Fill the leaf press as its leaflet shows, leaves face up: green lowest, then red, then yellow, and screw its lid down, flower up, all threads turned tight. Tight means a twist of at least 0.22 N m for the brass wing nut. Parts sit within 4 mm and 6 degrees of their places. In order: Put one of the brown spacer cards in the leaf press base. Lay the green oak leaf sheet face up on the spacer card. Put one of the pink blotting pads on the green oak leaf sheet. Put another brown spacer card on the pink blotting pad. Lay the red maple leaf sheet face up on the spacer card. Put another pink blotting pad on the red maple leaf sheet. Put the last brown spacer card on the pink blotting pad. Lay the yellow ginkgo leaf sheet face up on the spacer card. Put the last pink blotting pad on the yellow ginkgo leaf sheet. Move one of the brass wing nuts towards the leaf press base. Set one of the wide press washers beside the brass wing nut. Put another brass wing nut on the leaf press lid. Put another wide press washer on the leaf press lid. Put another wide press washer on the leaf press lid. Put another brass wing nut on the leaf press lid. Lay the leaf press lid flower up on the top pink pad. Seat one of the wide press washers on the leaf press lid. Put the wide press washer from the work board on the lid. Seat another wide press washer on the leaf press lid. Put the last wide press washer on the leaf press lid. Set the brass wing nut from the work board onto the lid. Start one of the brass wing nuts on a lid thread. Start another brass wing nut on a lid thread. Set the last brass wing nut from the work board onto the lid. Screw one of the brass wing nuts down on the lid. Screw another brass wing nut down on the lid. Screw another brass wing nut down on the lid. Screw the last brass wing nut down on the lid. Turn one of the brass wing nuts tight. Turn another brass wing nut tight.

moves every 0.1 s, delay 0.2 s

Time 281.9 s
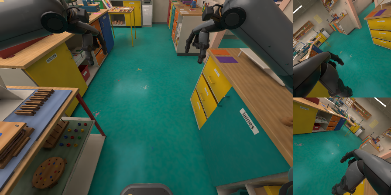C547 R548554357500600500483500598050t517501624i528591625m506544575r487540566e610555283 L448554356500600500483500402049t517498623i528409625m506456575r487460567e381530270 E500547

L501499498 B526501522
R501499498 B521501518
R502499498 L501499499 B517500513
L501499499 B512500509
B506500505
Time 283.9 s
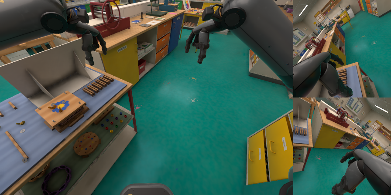C547 R548554357500600500483500598050t517501624i528591625m506544575r487540566e610555283 L448554356500600500483500402049t517498623i528409625m506456575r487460567e381530270 E500547

B507501581
B507501580
B507501577
B507501574
B507501571
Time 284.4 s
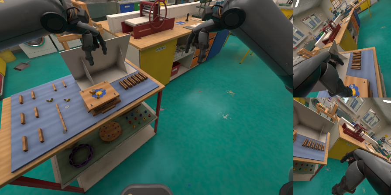C547 R548554357500600500483500598050t517501624i528591625m506544575r487540566e610556284 L448554356500600500483500402049t517498623i528409625m506456575r487460567e381530270 E500547

B506501567
B505501560
R501499499 B505501554
L501499499 B504501548
B503501539
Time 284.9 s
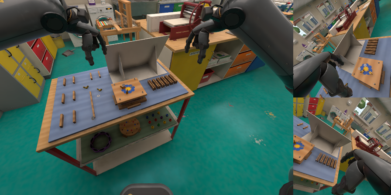C547 R548554357500600500483500598050t517501624i528591625m506544575r487540566e610555283 L448554356500600500483500402049t517498623i528409625m506456575r487460567e381530270 E500547

B502501531
R501500499 L502499500 B502501523
R502500499 B501501514
hold
L501500500
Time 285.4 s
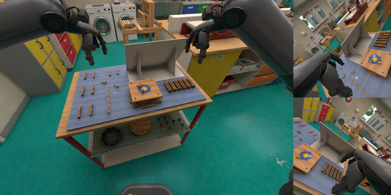C547 R548554357500600500483500598050t517501624i528591625m506544575r487540566e610555284 L448554356500600500483500402049t517498623i528409625m506456575r487460567e382530270 E500547

hold
hold
hold
R490512505t500502499i500496496 L500515497500507500500t500498499i500504496 B500500500
R479526509500501500500t500506494i499491489 L500530494500514500500t500493493i499510488
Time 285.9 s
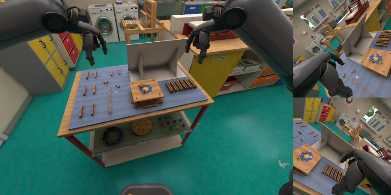C547 R548554357500600500483500598050t517501624i528591625m506544575r487540566e610556283 L448554356500600500483500402049t517498623i528409625m506456575r487460567e381531271 E500547

R471536513500502500500t500512487i499488485 L499537493500518500500t500487485i499512485
R467541515500502500500t500512486i499490489 L498538492500519499500t500489486i499510489
R466543515500502500500t500510490i499490495 L498539492500519499500t500490491i499510495
R466542515t500509495i500497498 L500538492500518500500t500491497i500503499
R466543515501502500500t500506498i500496499 L500539492500519500500t500496499i500505500
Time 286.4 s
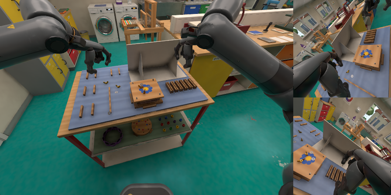C547 R537568362500600499485501599031t517513612i527577610m506544575r487540566e605561289 L448569354500600500459500409029t517486610i527423610m506456575r487460567e378534265 E500547

R465543515501502500500i500497500 L499539492499519500500t500497500
R465543515501502500500t500502500 L499538493499518499500
R467542515t500498500i500499500 L500538492500519499500t500502500
R472536513501501500500t500502499i500496498m500500498r500500499 L499538492500519500500t500499499i500503499m500500499r500500499e500506503
R478527510t500499500i500499500m500500499r500500501 L499538492500518500500t500499500i500499500m500499500r500501500e501508506
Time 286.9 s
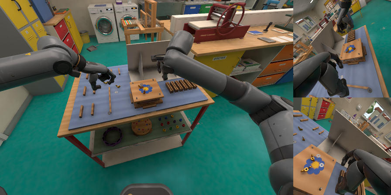C547 R519592370501600499488501599018t517522608i526570609m506544575r487540566e592571297 L447590349500600500430500428018t517478608i526430609m506456575r487460567e376538262 E500547

R487516506501501501500t501503499i500497499m500500499r500500499 L500537493500518500500t500499500i500501500m500499500r500500499
R494507502t500500501i500502501m500500501r500500501 L500537493500518500500t500499500i500499500m500500501r500500501
L500534493500518500500
R500500500500500500500 L500531493500516500500i500499500
L500519496500509500500
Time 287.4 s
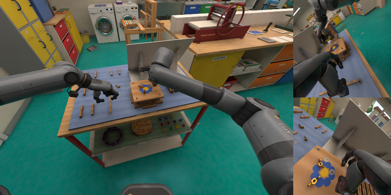C547 R509604375500600500490500599016t518523607i526568608m506544574r487540566e584576300 L447611345500600500410500457017t517477607i526431609m506456575r487460566e376545265 E500547

L499508498500504500500
Lr500500499
hold
hold
hold
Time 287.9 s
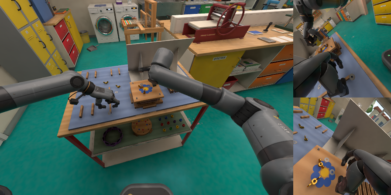C547 R508605375500600500490500599017t517523608i526570609m506544575r487540567e584576300 L447620343500600500404500472017t518477607i526430609m506456575r487460567e377549268 E500547

R496507500500503500500 L501508504
R492513500500506500500 L501516507
R491516500500506500500 L501518506
R493514500500505500500 L500515503
R496512499 L500512500
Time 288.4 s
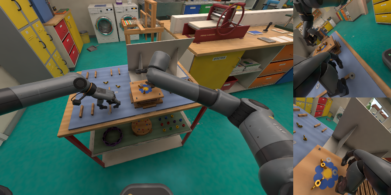C547 R506608375500600500495500600017t517523608i526570609m506544575r487540567e582578300 L447625345500600499404500472017t517477607i526430609m506456575r487460566e378552269 E500547

R499510499 L501510499
R500510500e501501499 L501506500
R500509500
R500505500 L499501500
hold
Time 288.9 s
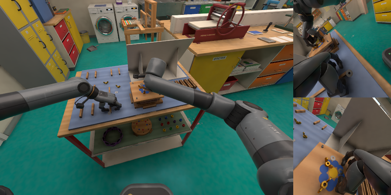C547 R505614375500600500498500600017t517523608i526570609m506544575r487540567e580580300 L447630346500600499404500472017t518477607i526431608m506456575r487460566e378555271 E500547

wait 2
R501503501t500505500i500495500 L500503500i500500501
R501502501 L500505500
Ri500495500 L500506500500500500500
Ri500495500
Ri500495500 Lt500500501
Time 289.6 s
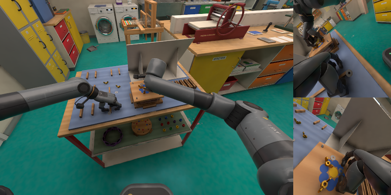C547 R505614375500600500498500600013t517526607i526566609m506544575r487540567e580580300 L447630346500600500404500472017t517477607i526431608m506456575r487460566e378555271 E500547

Rt500502500i500495500
Rt500503500i500495500
Rt500503500i500496500 Lt500501501i500499502
Rt500503500i500496500
Rt500501500i500498499r500500499
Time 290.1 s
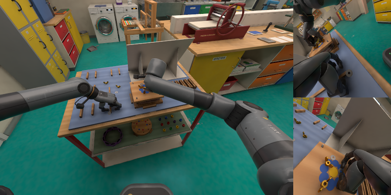C547 R505614375500600500498500600006t517529607i525559609m506544575r487540567e580580300 L447630346500600500404500472017t517477607i526431608m506456575r487460566e378555271 E500547

Rt501504498i500495497m500500497r500500497
Rt501508496i499492495 Li500498502
R500501501m500500497r500500497 L499505500t499500502
R500498501t501510497i499490495m500500497r500500497 L500503498
R500494500m500500497r500500497 L501501496
R500490500t502510496m500500497r500500497 L503501493
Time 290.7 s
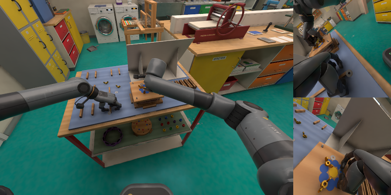C547 R505614375500600500498500600005t517530607i525558609m506544572r487540564e580580300 L447630346500600500404500472017t517477608i526431609m506456575r487460566e378555271 E500547

R500488501m500500497r500500497 L504501490t500501501i500498501
R503485506497500500500 L504501488t501501500
R506484514494500500500m500500497r500501497 L504501489
R509489527489500499500 L503500491t502501500
R512497535486500499500m500500497 L502498492t501500499
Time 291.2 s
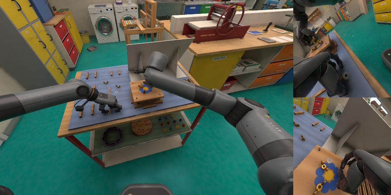C547 R506608377500600497498503600005t517529608i525558609m506544567r487540559e579578301 L449629342500600500404500472018t516477609i526429610m506456575r487460566e377554269 E500547

R512500534487500500500m500501498r500501499 L499492497i500500499
R510501528489500500500 L496485501i500501499
R507500517494500500500 L492479503
R503499506498500500500 L489479502e498485493
Re500497501 L491485501
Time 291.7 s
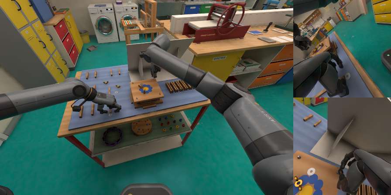C547 R512607392500597475499525597005t517529608i525558609m506545564r487542557e567568308 L448625339500600500404500472018t518477608i526429609m506456575r487460566e376551266 E500547

L496492500500500500500
hold
hold
hold
hold
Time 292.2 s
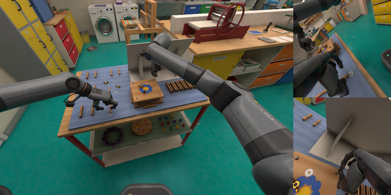C547 R512606393501597474498526597005t517529608i525558609m506545564r487542557e565567309 L445619340500600500404500472018t518477607i526430609m506456575r487460566e376546264 E500547

R500504500 L503501498
R499509500 L506502495
R498511500 L505502496
R499510500
R499508500
R500506500
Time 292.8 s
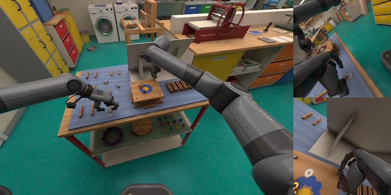C547 R512609393501597474499526597005t517529608i525558609m506545564r487542557e565568309 L447620339500600500404500472018t518477607i526430609m506456575r487460566e376546264 E500547

R500504500
R500503499
R500502498
R500502497
R500502497
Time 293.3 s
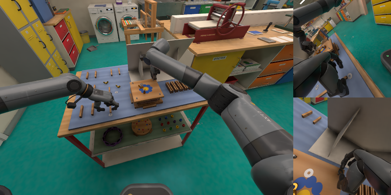C547 R512612393501597474499526597005t517529608i525558609m506545564r487542557e565569308 L447620339500600500404500472018t518477607i526430609m506456575r487460566e376546265 E500547

R500502496
R500502498
hold
R500501501
R500501502
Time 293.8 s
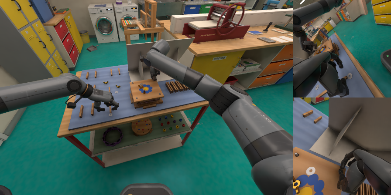C547 R512613392500597474499526597005t516530608i525558609m506545564r487542557e566570308 L447620339500600500404500472018t518477607i526430609m506456575r487460566e376547264 E500547

hold
hold
R501501500506500500500 L502510499
R501501499513500500500 L504519499
R501501499515501501500t504512494r500501500 L503520499
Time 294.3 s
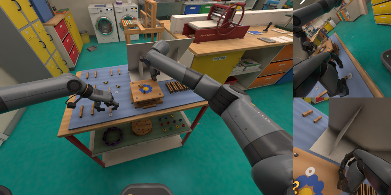C547 R511613392501597474498526597005t516529608i525557609m506545564r487542557e565570308 L447620339500600500404500472018t518477607i526430609m506456575r487460566e376547265 E500547

R501501498514500501500 L501516499
R500503498511500500500 L501513499
R500505499507500500500 L500511500
R500504500 L500507500
R500503500
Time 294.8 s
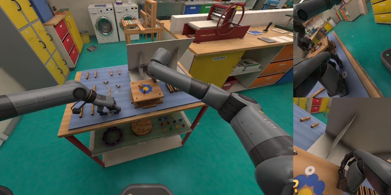C547 R512614392500600498499502600005t517529608i525557609m506545564r486543557e575576304 L448629338500600500404500472018t518477607i526430609m506456575r487460566e376551266 E500547

hold
L499504500i500500501
Rt502508497i500493496 Lt500498501i500502501
Rt501503499i500498499 L499503500t500496500i500505500
Rt500499500i500501500 L498502500t500495500
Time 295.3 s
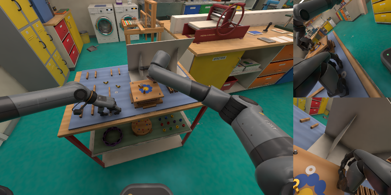C547 R511614392500600500498500600005t517529608i525558609m506545564r486543557e575577303 L448630339500600500404500472018t518478607i526430609m506456575r487460566e376551267 E500547

Rt500498500 Li500505500
Rt500497500i500502500 Li500505500
R500498500t500497500i500504500
R500493500t500493501i501509500m500500502r500499501 Lt500498500i500505500
R500487501t500493501i501512500m500499505r500499505 Lt500497500i500504500
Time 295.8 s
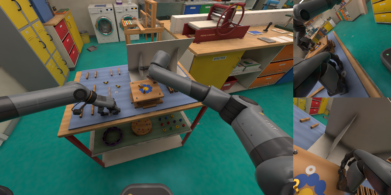C547 R511614392500600500498500600007t517528607i525559609m506545564r486543557e575577303 L447630338500600500404500472011t518473607i526436609m506456575r487460566e376551266 E500547

R500484500500499500500t500497500i501508500m500498507r500497507 Lt500497500i500504500
R497484499500496500500i500503500m500499507r500498507e503490502 Lt500496500i500504500
R494485497500491500500m500500506r500499505 Li500504500
R491490496500487500500t500501500 Lt500497500i500504500
R490496496500484500500 Lt500499499i500501499m500500499
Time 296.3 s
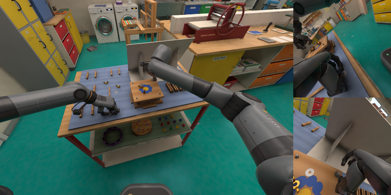C547 R511607392500600500494500600018t517522608i526570609m506543572r487540564e576574304 L447630338500600500404500472005t518470607i525441609m506456575r487460566e376551266 E500547

R489499496500483500500m500500501r500500501 Lt500496498i499504497m500500497r500500498
R489499496500483500500 Lt501492497i500507496r500500497
R489499495500482500500 Li500508496m500500497r500500497
R489499495500482500500 Lt501491497i499509496m500500497r500500497
R489499496499483500500 Lm500500497r500500497
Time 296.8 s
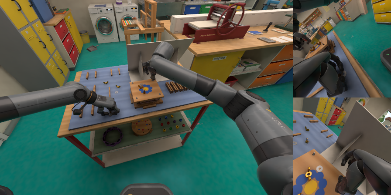C547 R505605389500600500464500593017t518523608i526570609m506544575r487540567e577573304 L447630338500600500404500472005t517470607i525441608m506456573r487460564e376551266 E500547

R488499496499483500500 Lm500500497r500500497
R488499495500483501500
R489500495500483501500 Lm500500497r500499497
R490500496500483500500
R491499496500485500500 Li499509495m500500497r500499498
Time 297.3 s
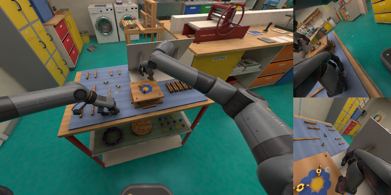C547 R499605386500600500436500577017t518523608i526570609m506544575r487540567e577571305 L448630338500600500404500472005t517470607i525441609m506456568r487460560e376551266 E500547

R493499497500490500500
Lm500500497r500499499
R499500500500499500500
hold
hold
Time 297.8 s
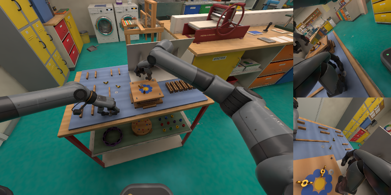C547 R495604385500600500423500563017t518523608i526570609m506544575r487540567e574570306 L447630338500600500404500472005t517470607i525441609m506456564r487458557e376551266 E500547

hold
hold
R500501501
hold
R499501500
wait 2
R497507496
R494513493
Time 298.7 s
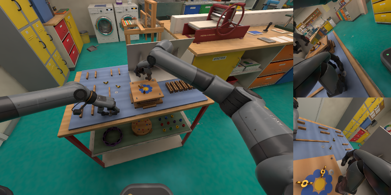C547 R495605385500600500423500563017t518523608i526570609m506544575r487540567e574570306 L447630338500600500404500472005t517470607i525441609m506456563r487458557e376551266 E500547

R494515493
R495514494e502503499
R497513497e502502499
R499510499e500504499
R500510500499500500500
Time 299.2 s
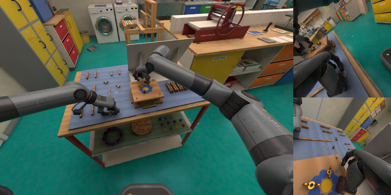C547 R493610382500600500423500563017t518523608i526570609m506544575r487540567e575573305 L447630338500600500404500472005t517470607i525441609m506456563r487458557e376551266 E500547

R500509500
R500506500
hold
hold
R501503500t500505500i500495500
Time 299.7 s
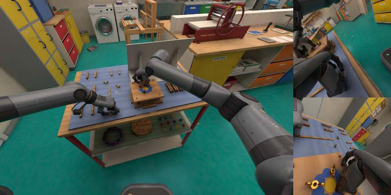C547 R492614382500600500423500563017t517523607i526570609m506544575r487540567e574575305 L447630338500600500404500472005t517470607i525441609m506456563r487458557e376551267 E500547

R501502499
hold
Ri500496500
Ri500496500
Rt500502500i500496500
Rt500503500i500496500
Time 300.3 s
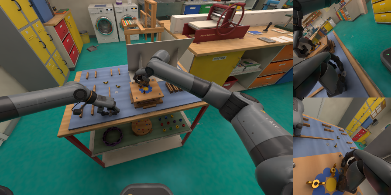C547 R493614381500600500423500563010t517527607i526564608m506544575r487540567e575575304 L447630338500600500404500472005t517470607i525441609m506456563r487458557e376551266 E500547

Rt500503500i500496500
Rt500503501i500496501
Rt500501500i500499500
Rt501504498i500496497m500500498r500500498
Rt501508496i499493495m500500497r500500497
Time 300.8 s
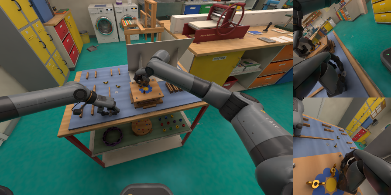C547 R493614381500600500423500563005t517530608i525559609m506544575r487540567e575575304 L447630338500600500404500472005t517470607i525441609m506456563r487458557e376551267 E500547

R501501501m500500497
R501498501t501510497i499491496m500500497r500500497
R500494500m500500497r500500497
R499490500m500500497r500500497
R501488500t503510496i499490495m500500497r500500497
